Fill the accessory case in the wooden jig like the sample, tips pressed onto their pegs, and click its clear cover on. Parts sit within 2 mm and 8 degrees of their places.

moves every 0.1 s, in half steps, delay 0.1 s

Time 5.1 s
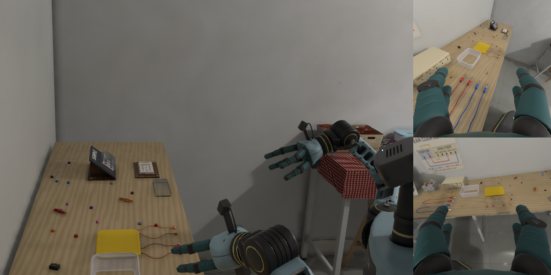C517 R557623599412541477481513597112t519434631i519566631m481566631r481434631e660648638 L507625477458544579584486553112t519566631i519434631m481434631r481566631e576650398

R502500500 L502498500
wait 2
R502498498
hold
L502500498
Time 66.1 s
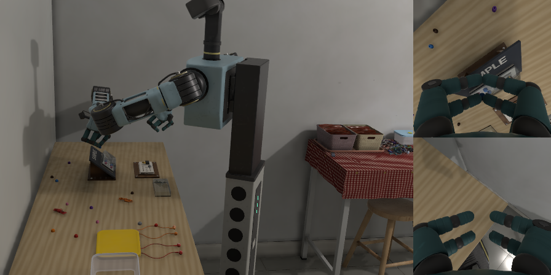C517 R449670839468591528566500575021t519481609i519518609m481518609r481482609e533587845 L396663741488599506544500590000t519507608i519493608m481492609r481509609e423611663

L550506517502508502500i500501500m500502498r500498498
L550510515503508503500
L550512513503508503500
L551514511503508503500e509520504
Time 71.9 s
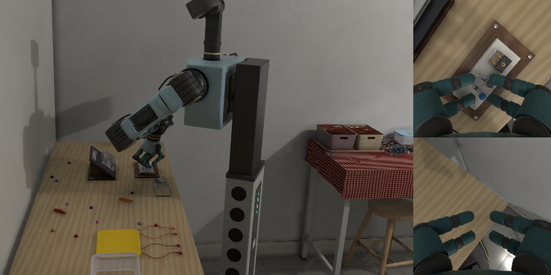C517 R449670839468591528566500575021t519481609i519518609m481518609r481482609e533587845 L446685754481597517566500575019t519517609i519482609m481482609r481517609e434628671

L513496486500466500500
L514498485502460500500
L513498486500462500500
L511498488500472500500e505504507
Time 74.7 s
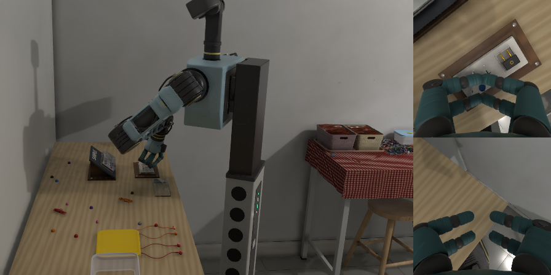C517 R449670839468591528566500575021t519481609i519518609m481518609r481482609e532587845 L449684751476597511542500591000t519506609i519493609m481493609r481506609e436630673

L496500501
L496500499m500502498
L498500500
L498498500
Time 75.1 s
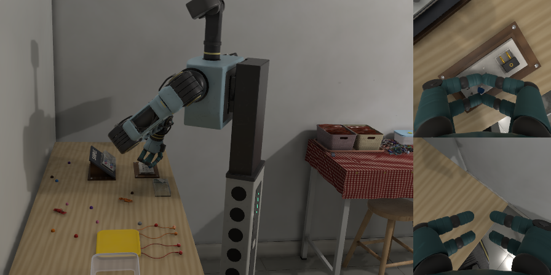C517 R449670839468591528566500575021t519481609i519518609m481518609r481482609e532587845 L448684751476597511542500591000t519506609i519493609m481493609r481506609e436630673

L498498500t500499499
hold
Lr500499499
L500500498
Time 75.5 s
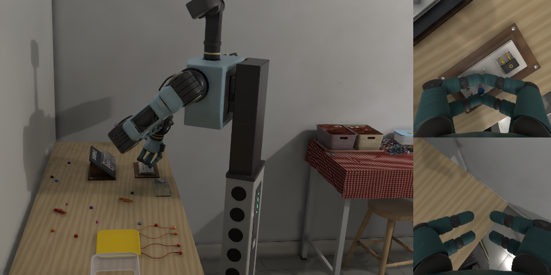C517 R449670839468591528566500575021t519481609i519518609m481518609r481482609e532587845 L447684752476597511542500591000t519506609i519493609m481493609r481506609e436630673

hold
hold
Li500501499m500501499
Lt500500499
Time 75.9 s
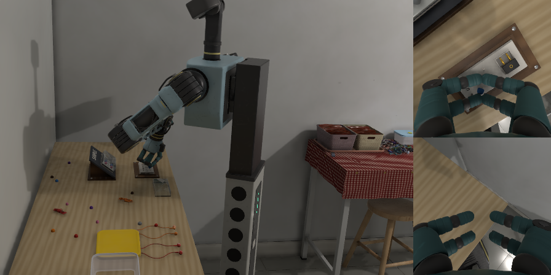C517 R449670839468591528566500575021t519481609i519518609m481518609r481482609e532587845 L447684752476597511542500591000t519506609i519493609m481493609r481506609e436630673

hold
L500500498
hold
hold
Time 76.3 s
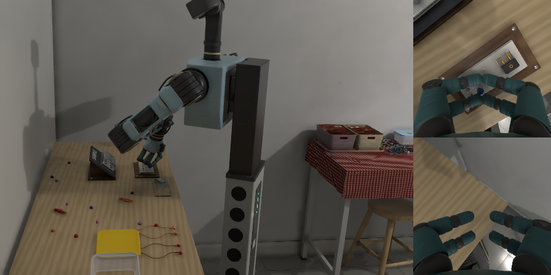C517 R449670839468591528566500575021t519481609i519518609m481518609r481482609e532587845 L447684752476597511542500591000t519507608i519493609m481493609r481506609e436630673

Lt500499500i500502499m500502499
hold
hold
L500500500
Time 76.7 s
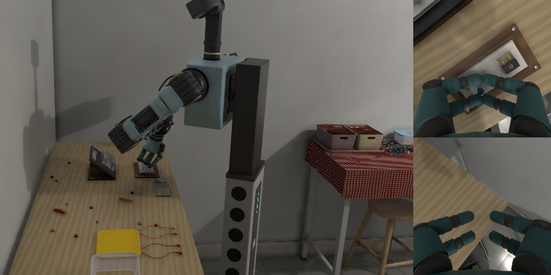C517 R449670839468591528566500575021t519481609i519518609m481518609r481482609e532587845 L447684752476597511542500591000t519506609i519493609m481493609r481506609e436630673

L500498500
L500498502t500498499
L500498502
hold
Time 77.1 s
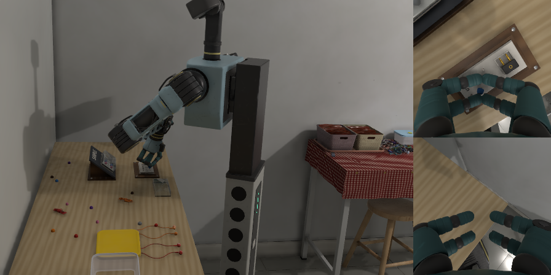C517 R449670839468591528566500575021t519481609i519518609m481518609r481482609e532587845 L447684752476597511542500591000t519506609i519493609m481493608r481506609e436630674

Lt500499499
hold
hold
hold
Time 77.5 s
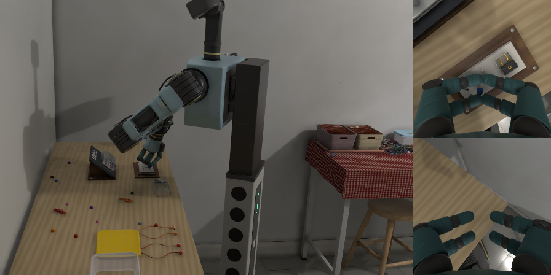C517 R449670839468591528566500575021t519481609i519518609m481518609r481482609e532587845 L447684752476597511542500591000t519506609i519493609m481493608r481506609e436630674

hold
Lm500501499
hold
hold
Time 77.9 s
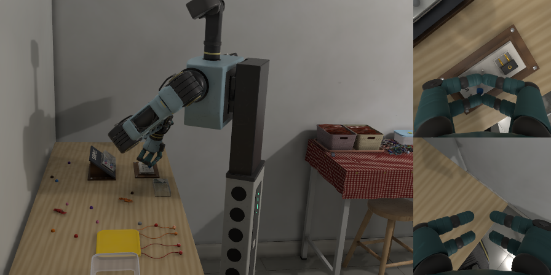C517 R449670839468591528566500575021t519481609i519518609m481518609r481482609e532587845 L447684752476597511542500591000t519506608i519493609m481493608r481506608e436630674

hold
hold
hold
L498498500i500501499
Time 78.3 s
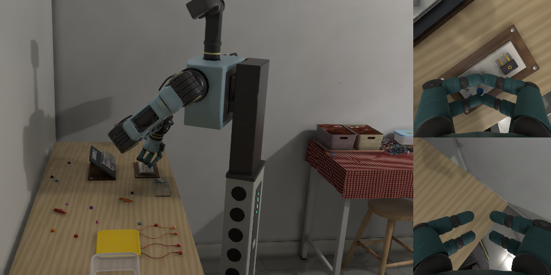C517 R449670839468591528566500575021t519481609i519518609m481518609r481482609e532587845 L447684752476597511542500591000t519506608i519493609m481493608r481506608e436630674

hold
hold
hold
hold
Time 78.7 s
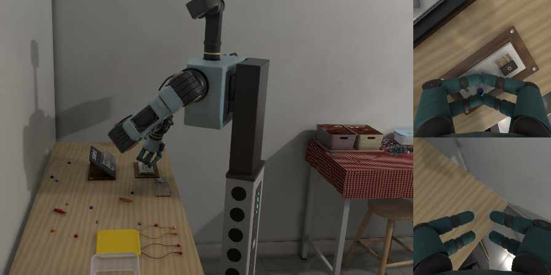C517 R449670839468591528566500575021t519481609i519518609m481518609r481482609e532587845 L447684753476597511542500591000t519506608i519493609m481493608r481506608e436630674

hold
L502500498
hold
L502502498
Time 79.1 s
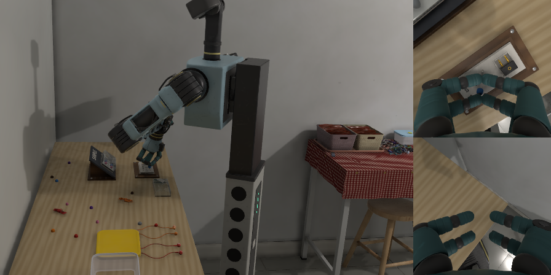C517 R449670839468591528566500575021t519481609i519518609m481518609r481482609e532587845 L447684753476597511542500591000t519506608i519493609m481493608r481506608e436630674

L502502498
hold
hold
hold
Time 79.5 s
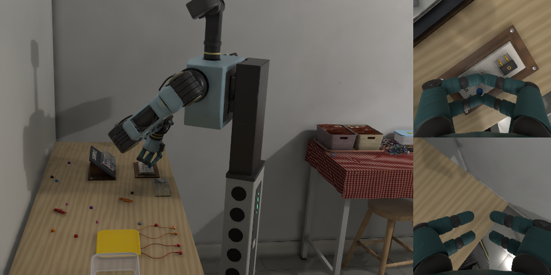C517 R449670839468591528566500575021t519481609i519518609m481518609r481482609e532587845 L447684753476597511542500591000t519506608i519493609m481493608r481506608e436630674

hold
L502502500
hold
L500502500i500502499
hold
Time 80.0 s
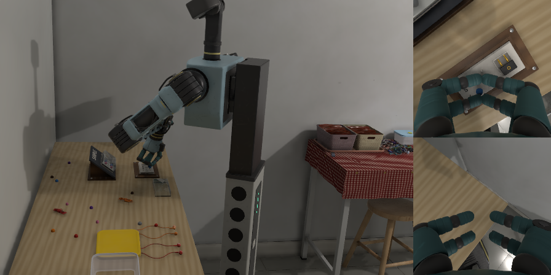C517 R449670839468591528566500575021t519481609i519518609m481518609r481482609e532587845 L447684753476597511542500591000t519506608i519493609m481493608r481506608e436630674

L498502498
Lr500499499
hold
hold
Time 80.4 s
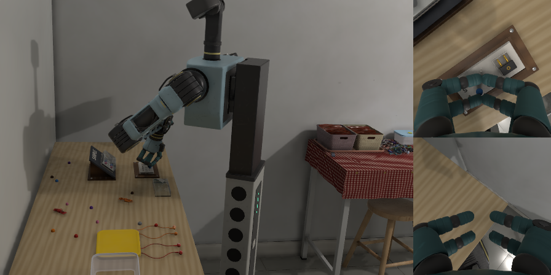C517 R449670839468591528566500575021t519481609i519518609m481518609r481482609e532587845 L447685753476597511542500591000t519506608i519493609m481493607r481506608e436630674

hold
hold
hold
L498502498
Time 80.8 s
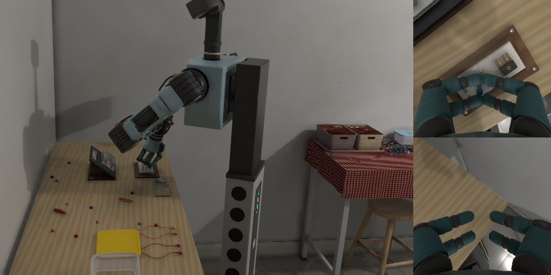C517 R449670839468591528566500575021t519481609i519518609m481518609r481482609e532587845 L447685753476597511542500591000t519506608i519493609m481494607r481507608e436630674

hold
L496504499
hold
Lm500500501
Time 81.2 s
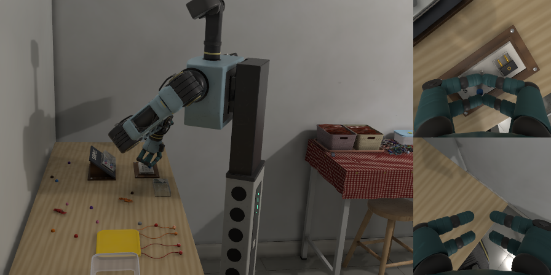C517 R449670839468591528566500575021t519481609i519518609m481518609r481482609e532587845 L447685753476597511542500591000t519506608i519493609m481494607r481507608e436630674

hold
hold
hold
Lr500499499
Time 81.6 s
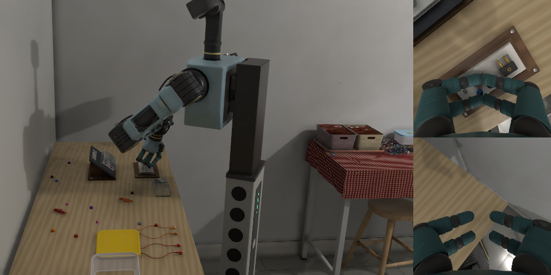C517 R449670839468591528566500575021t519481609i519518609m481518609r481482609e532588845 L446685753476597511542500591000t519506608i519493609m481494606r481507608e436630674

hold
L500500498
hold
hold
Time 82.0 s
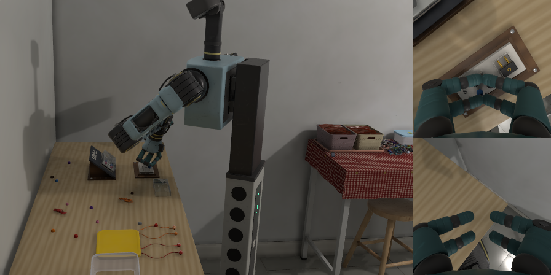C517 R449670839468591528566500575021t519481609i519518609m481518609r481482609e532588845 L446685753476597511542500591000t519506608i519493609m481494606r481507608e436630674

Lm500499501
Li500501499
hold
hold
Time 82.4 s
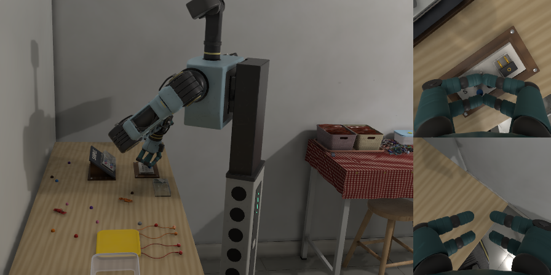C517 R449670839468591528566500575021t519481609i519518609m481518609r481482609e532588845 L446685753476597511542500591000t519506608i519493609m481494606r481507608e436630674

hold
Lt500500499
Lt500503500i500498500m500496502r500502500
Lt500509501i500492501m500491503r500508501
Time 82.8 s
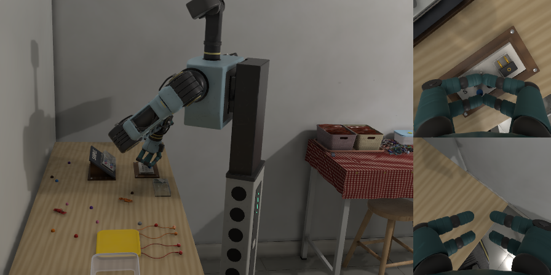C517 R449670839468591528566500575021t519481609i519518609m481518609r481482609e532587845 L446685753476597511542500591000t519506608i519493609m481494606r481507608e436630674

Lt500511501i500490501m500488503r500511501
Lm500488503
Li500495500m500490503r500505500
Lt500501500m500496501
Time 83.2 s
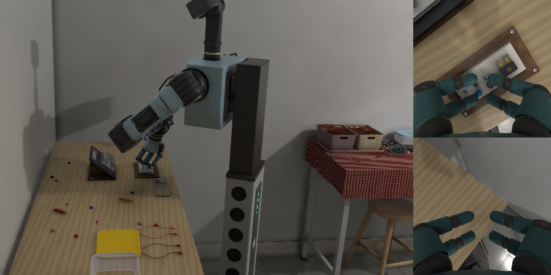C517 R449670839468591528566500575021t519481609i519518609m481518609r481482609e532588845 L446685753476597511542500591016t519516609i519485609m481485608r481516609e436630674

L500498498502506500500m500500501
L500498498502512500500m500502500r500499500
L498498500502524502500i500501500
L498498502503534503500t500499500m500502500
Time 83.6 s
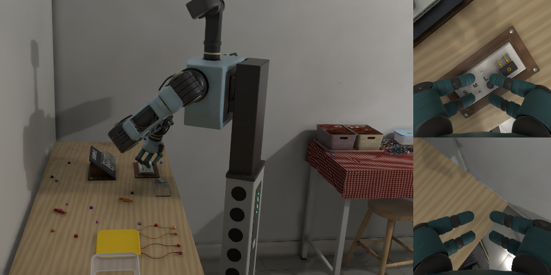C517 R449670839468591528566500575021t519481609i519518609m481518609r481482609e532587845 L446685753476596512545500589019t519518609i519482609m481482609r481518609e436629674

L495498503503540505500
L498500502503538503500
L498500500502526502500
hold
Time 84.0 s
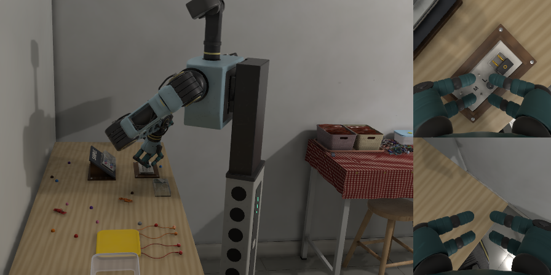C517 R449670839468591528566500575021t519481609i519518609m481518609r481482609e532587845 L445685754477596518562500579017t519517609i519483609m481483609r481517609e433627672

hold
hold
L500498498t500501500i500499500m500499500r500501500
L500492498t500503500i500497500m500496500r500503500
L500484498
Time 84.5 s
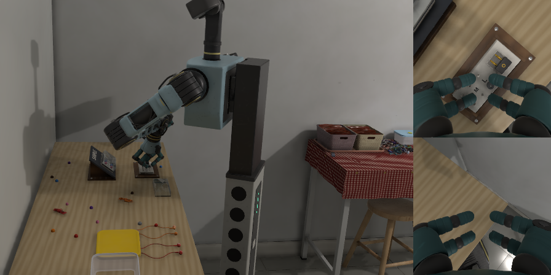C517 R449670839468591528566500575021t519481609i519518609m481518609r481482609e533587845 L445685754478596519566500575017t519517609i519483609m481483609r481517609e432626671

L502474498500502500500
L502468500500506500500t500501500
L509472508498522498500
L515480516497544497500
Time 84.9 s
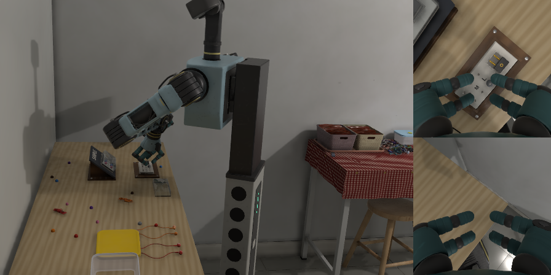C517 R449670839468591528566500575021t519481609i519518609m481518609r481482609e533587845 L446682754478596519567500574023t519520609i519481609m481480609r481520609e432625671

L527490528491576494500
L535496536489602494500
L541500539485620495500e489466549
L545500538484628497500e496466558
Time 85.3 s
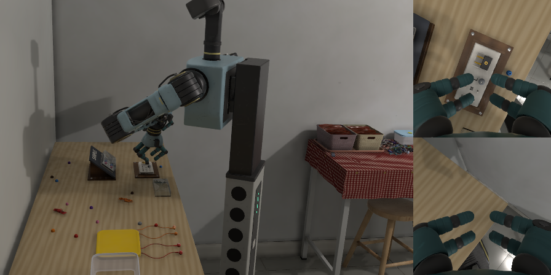C517 R449670839468591528566500575021t519481609i519518609m481518609r481482609e532587845 L449680758488597521589501546023t519520609i519480609m481480609r481520609e429621675

L546500534484630499500e502468566
L546502533484630501500e507468571
L543504528485630505500
L542508525486630507500
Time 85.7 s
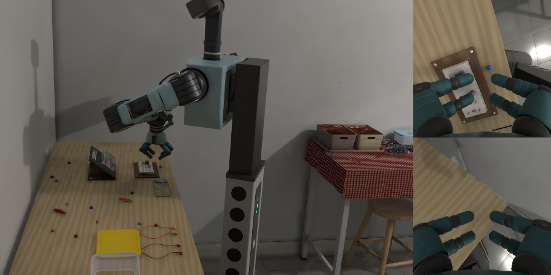C517 R449670839468591528566500575021t519481609i519518609m481518609r481482609e532587845 L457680765503599514596501473024t519520609i519480609m481480609r481520609e429615686

L537516518490622510500
L532524515492610509500
L523524509494582507500
L513520505497554505500
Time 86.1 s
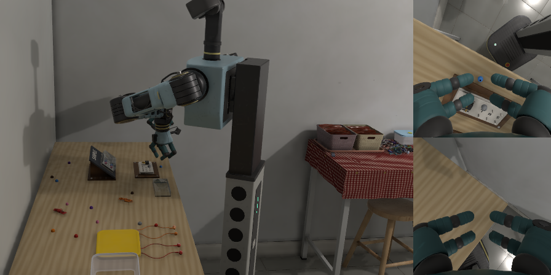C517 R449670839468591528566500575021t519481609i519518609m481518609r481482609e532587845 L463683769505600504555500417024t519520609i519480609m481480609r481520609e432611697

hold
L502506498
hold
hold
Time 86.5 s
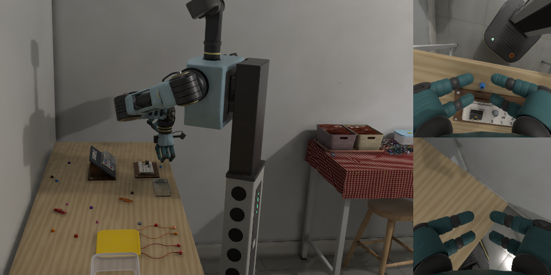C517 R449670839468591528566500575021t519481609i519518609m481518609r481482609e532587845 L464685770503600501534500406024t519520609i519480609m481480609r481520609e434610701

L502498498500500500500
hold
L502502498
L502508498
L505516497
